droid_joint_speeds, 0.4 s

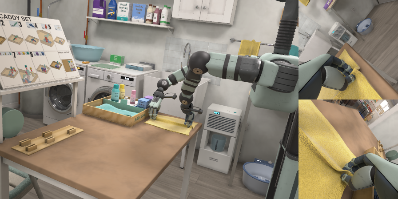R joints 91 10 7 46 -40 -38 -64, 594 -133 13, 1 0 -100, 16 99 0, 1, tips 15 37 101, 20 50 104, 4 49 104, -8 34 49. L joints 95 0 49 88 12 -11 -95, 394 -114 13, 0 0 -100, 16 99 0, 1, tips 13 -37 101, 17 -50 105, 4 -51 104, -10 -47 102. Torso joints 750. Base. Camera 295 1237 480, 23 -94 -25, -95 -27 12

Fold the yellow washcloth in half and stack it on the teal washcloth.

[0.00, 0.00, 0.00, -0.01, 0.00, 0.00, 0.00, 1.00, 0.004, 0.015, -0.013, -0.002, -0.009, -0.003, 0.000, -0.008, -0.006, 0.000, 0.003, -0.002, 0.00, 0.00, 0.00, -0.01, 0.00, -0.01, 0.00, 1.00, 0.005, -0.026, -0.019, 0.000, 0.017, -0.009, 0.001, 0.008, -0.002, 0.000, 0.002, 0.000, 0.000, 0.000, 0.000, 0.000]
